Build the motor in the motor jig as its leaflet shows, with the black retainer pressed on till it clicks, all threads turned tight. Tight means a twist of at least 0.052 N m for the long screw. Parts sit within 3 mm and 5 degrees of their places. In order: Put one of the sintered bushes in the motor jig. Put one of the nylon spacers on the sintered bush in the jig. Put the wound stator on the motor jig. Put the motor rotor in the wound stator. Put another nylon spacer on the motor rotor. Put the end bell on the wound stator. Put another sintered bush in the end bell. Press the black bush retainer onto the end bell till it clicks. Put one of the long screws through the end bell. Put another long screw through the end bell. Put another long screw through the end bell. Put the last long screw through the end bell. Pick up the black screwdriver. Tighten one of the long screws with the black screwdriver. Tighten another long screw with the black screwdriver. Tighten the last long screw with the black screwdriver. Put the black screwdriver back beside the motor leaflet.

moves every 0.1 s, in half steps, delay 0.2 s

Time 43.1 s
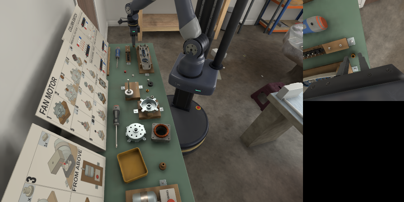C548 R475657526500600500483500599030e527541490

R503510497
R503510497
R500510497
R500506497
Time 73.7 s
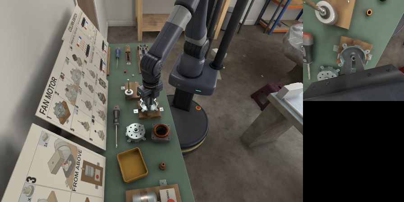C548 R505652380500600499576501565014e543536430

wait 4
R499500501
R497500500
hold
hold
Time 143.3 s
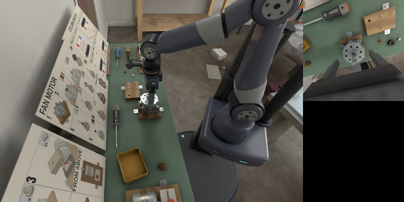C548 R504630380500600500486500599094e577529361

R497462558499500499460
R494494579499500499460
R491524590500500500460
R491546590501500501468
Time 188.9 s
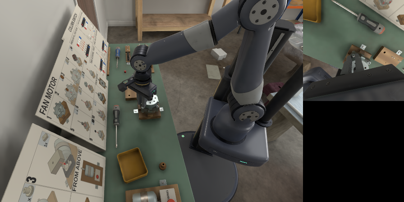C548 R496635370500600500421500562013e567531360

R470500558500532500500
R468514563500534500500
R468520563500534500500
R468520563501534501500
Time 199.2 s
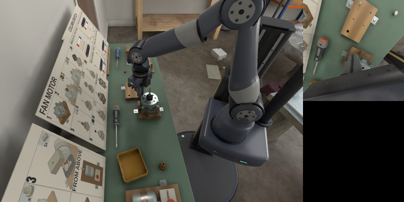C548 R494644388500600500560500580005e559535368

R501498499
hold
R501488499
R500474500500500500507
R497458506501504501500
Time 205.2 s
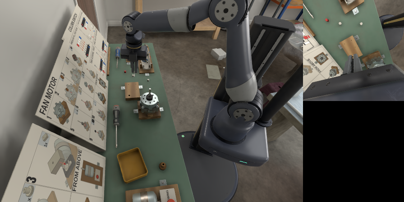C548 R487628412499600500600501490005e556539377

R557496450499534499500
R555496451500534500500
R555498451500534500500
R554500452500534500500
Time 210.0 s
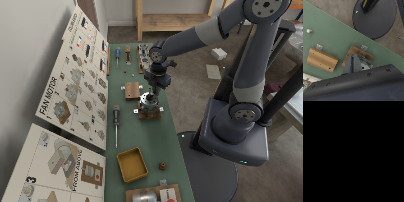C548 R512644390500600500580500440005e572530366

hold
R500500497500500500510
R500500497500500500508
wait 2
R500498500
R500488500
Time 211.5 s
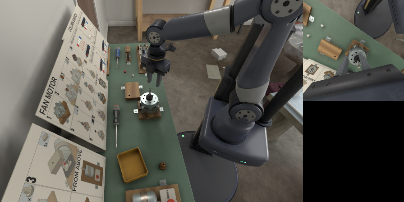C548 R507624389499600500585501447039e580528362

R427492483500466500500
R427502483500466500500
R430508483500466500500
R430514483500466500500
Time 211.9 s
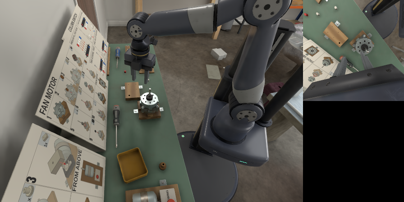C548 R492619385500600500595500470044e570531364

R430522483499466501500
R430536483499468501500
R435550484501470501500
R450564487501474501500
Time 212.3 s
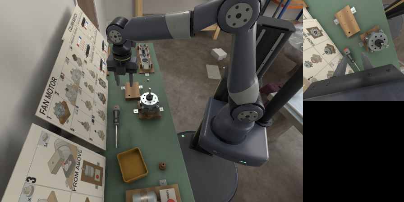C548 R474625381500600500600500499044e552538365

R465572492499482501500
R479574495499490501500
R490572498
R499558499
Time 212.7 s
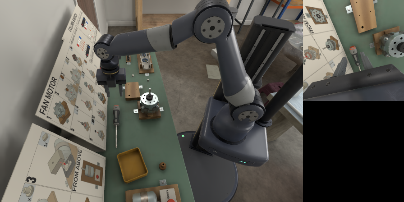C548 R465641379500600500599500513044e541546366

R501540499
R501520499
R503510500
R501504501
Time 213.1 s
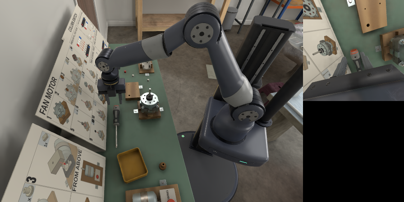C548 R465650379500600500599500514044e538549366

hold
hold
R501498499
hold
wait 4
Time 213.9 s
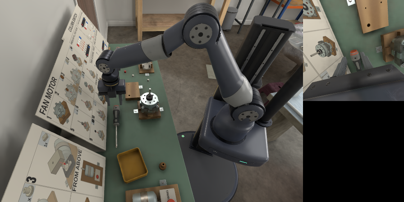C548 R465651379500600500599500514044e537549366

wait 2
R501500499
R504510499500498500500
R507520499
R504530499
R501536499
R501534499
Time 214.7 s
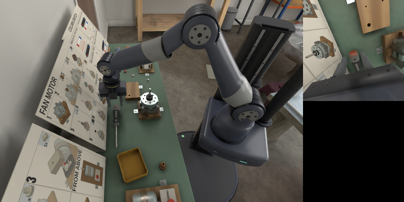C548 R465654379500600500599500515044e537550366

R503528500
R503514500
hold
hold
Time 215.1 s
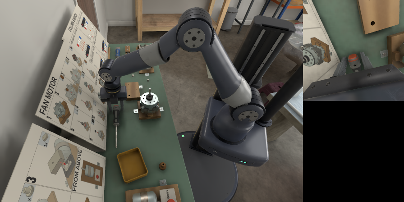C548 R466661379500600500599500514044e534553367

R500500500500500500497
R500500500500500500496
hold
R501498499501500501497
hold
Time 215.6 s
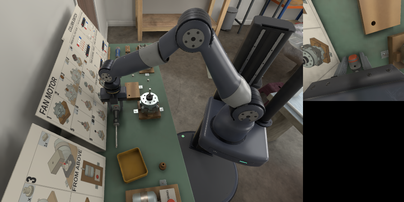C548 R465662379500600500599500514040e534553367

R501498499500500500497
hold
R503500500500500500497
hold
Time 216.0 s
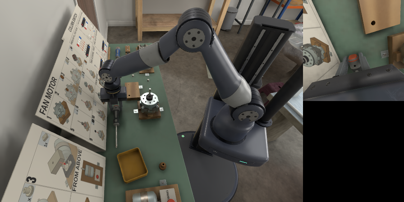C548 R465661379500600500599500514034e534553367

hold
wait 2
R501486499503500500500
R500470497506500500500
R502454493508500500500
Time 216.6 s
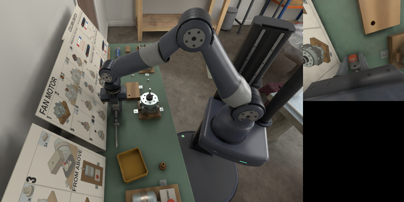C548 R466661379500600500599500514031e534552367

R503444492513500502500
R503438486518500505500
R505436482525500504500
R505432476534500504500
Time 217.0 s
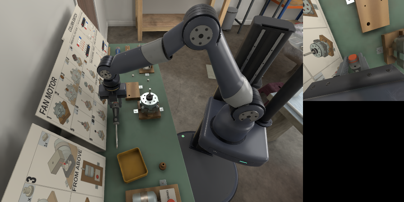C548 R466651377499600508599500514031e540547362

R505432470542500507500
R507432463548500507500
R509434456552500506500
R507436449552500506500
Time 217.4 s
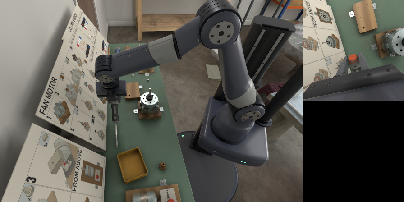C548 R466638373495595531599501515031e545543355

R508440444551500507500
R509446439551502507500
R512450431554502508500
R513456425554500508500
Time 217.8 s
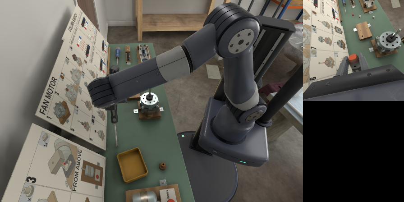C548 R468624362490575565599500515031e548542343

R511466427549500506500
R509478437539500504500
R509488451530500502500
R507496463521500502500
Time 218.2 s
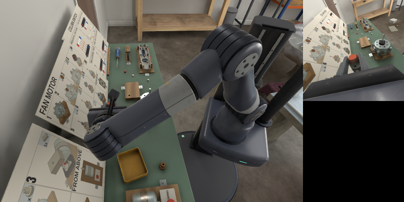C548 R470614346487544589599501515031e545548328

R504504472511500500500
R505508473500500500500
R505508473490500498500
R505508476482500495500
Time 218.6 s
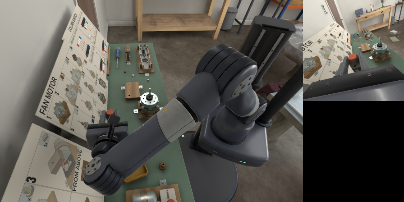C548 R472613336486528595599500515031e542554320

R503508483476500495500
R503508489469500496500
R503508492463500496500
R503508492459500494500
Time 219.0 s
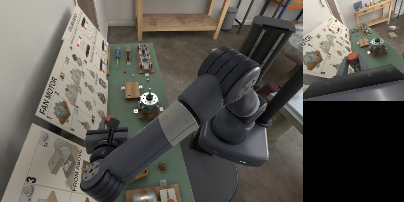C548 R473614330486541590599500515031e544552321

R503506492455500493500
R503506492452500493500
R503506492451500491500
R503506492449500493500
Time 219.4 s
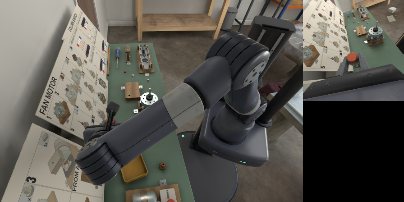C548 R473616328489569572599500515031e549546328

R502506493451500494500
R502504493455500493500
R500504494458500493500
R500502497461500496500
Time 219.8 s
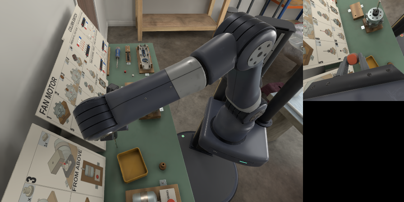C548 R473617326493589546599500514031e551542334

R501502499466500496500
R503502500470500495500
R501502501472500496500
R501502504477500496500
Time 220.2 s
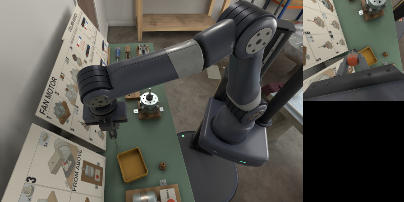C548 R473618325497598518599500514031e553539341

R501500504485500498500
R500500503492500500500
hold
hold
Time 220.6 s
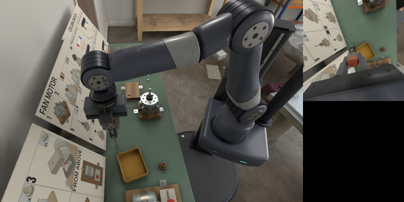C548 R473618326500600501599500514031e553538345

hold
hold
R503482500500476500490
R506460500500450500490
R507444502500432500490
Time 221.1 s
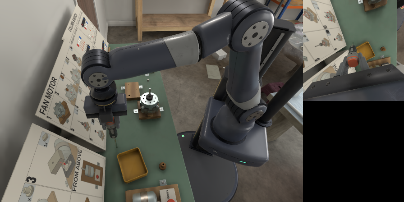C548 R473617326500600500598500522031e554538345

R507440504500420500500
R507434507500416500500
R511432512500414500500
R522436523500412500500
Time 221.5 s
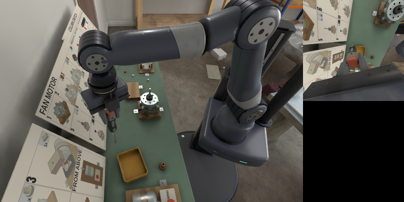C548 R475604327500600500570500571030e557536346

R535444538501416499500
R549458555501416499500
R558472569500414500500
R567486577500414500500
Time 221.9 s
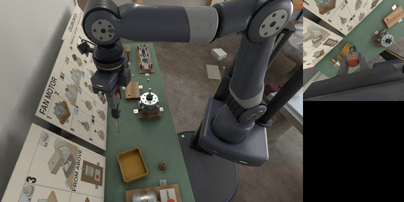C548 R480592333500600500519500598030e562533349

R572494583500414500500
R572498586501414499500
R572500586501414499500
R569500583501414499500
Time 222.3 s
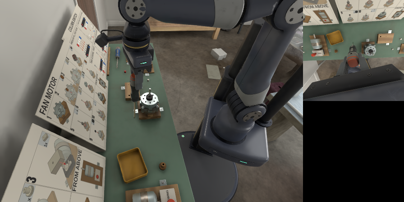C548 R495590351499600499455500590030e578528355

R562500576501416499500
R550504565500414500500
R538508552501412501500
R523510533503416500500
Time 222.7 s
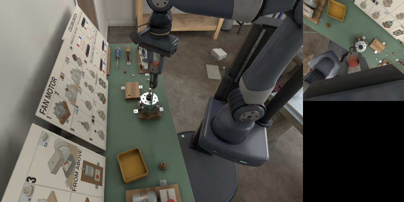C548 R510590370500600499407500536030e594526356

R511514517501414499500
R500516506500414500500
R494516500500414500500
R493516496500414500500
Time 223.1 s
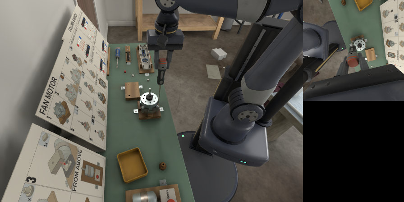C548 R514593375500600500402500480030e596526356

R493514496500414500500
R495510494500424500500
R497506494500440500500
R500504497499466501500
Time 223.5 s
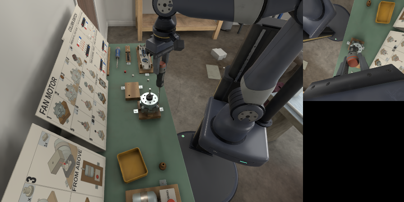C548 R512596374500600500434500425030e595526356

R500502500
hold
hold
R500500500
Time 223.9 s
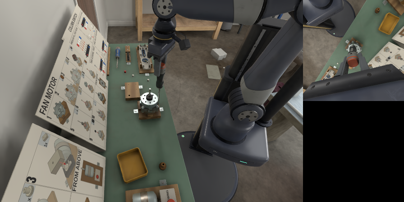C548 R512597374500600500451500413030e595526357

R500502500
hold
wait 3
R496500501
R494502503
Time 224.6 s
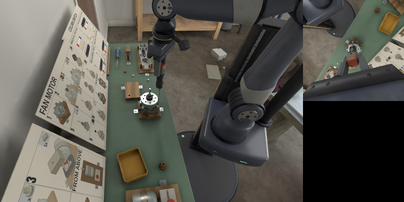C548 R512597374500600500451500413030e594526357

R497504503
R500506500
R501508499
R501510499
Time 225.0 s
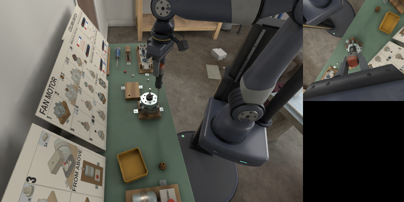C548 R511598374500600500451500413030e593526357

R500506500
R500500500
hold
hold
hold
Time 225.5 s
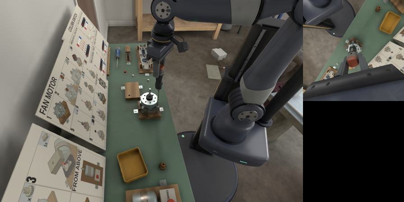C548 R511599374500600500451500413030e593526357

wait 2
R503502503501538499500
R505502506501580499500
R508504506500604500500
R510504505500614500500
R511504503501616499500
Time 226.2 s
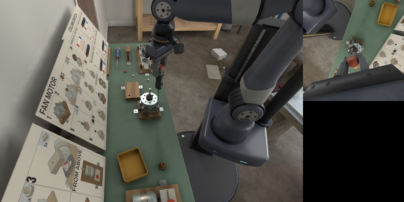C548 R512599375500600500421500439030e594526357

R510504502501618499500
R510504499500618500500
R510504496500618500500
R510504493500618500500
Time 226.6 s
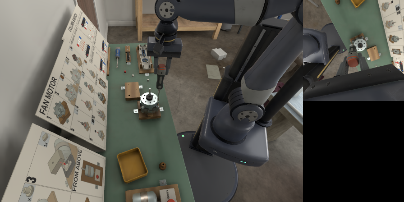C548 R514599376500600500403500523030e596526356

R509504492500620500500
R505504490500616500500
R502504490499616499500
R500504489500620500500
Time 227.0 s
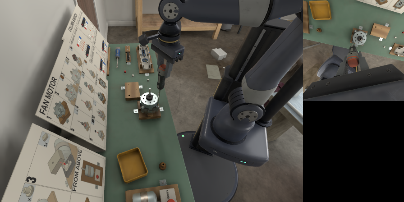C548 R516599374499600500456500590030e599526356

R498504489500618500500
R496504490500618500500
R493504490500618500500
R490504493500618500500
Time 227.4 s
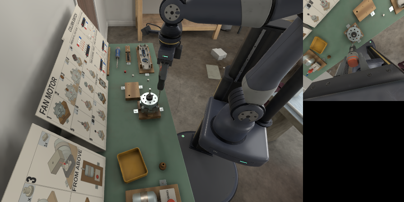C548 R516599372500600500543500590030e599526356

R489504494500620500500
R489504497500618500500
R489504500500620500500
R489504502500616500500
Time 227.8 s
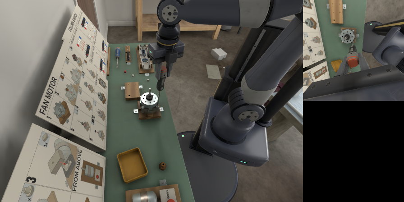C548 R515599370500600500594500534030e597526356

R490504504500618500500
R491504505501620499500
R491504508501616499500
R494502508500608500500
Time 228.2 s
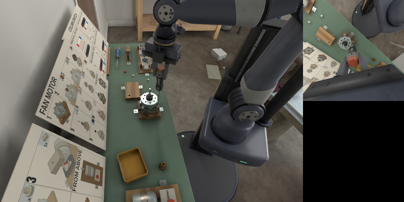C548 R512599371500600500585500447030e595526356

R497502508500588500500
R500498500500518500500
R503496494501442499500
R506496492500402500500
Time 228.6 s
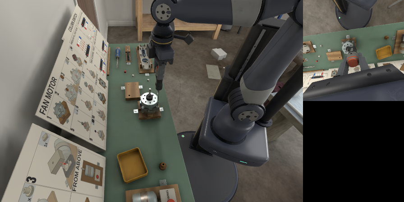C548 R511599372500600500523500403030e593526357

R507498490500388500500
R509500492500384500500
R510500496500382500500
R511498498500384500500
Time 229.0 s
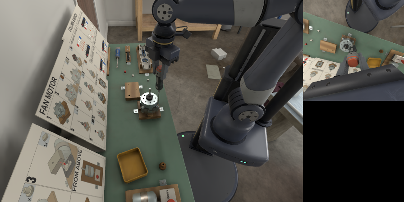C548 R512599371500600500575500434030e595526356

R511498500500384500500
R511500503500382500500
R510500505500384500500
R508500506501384499500
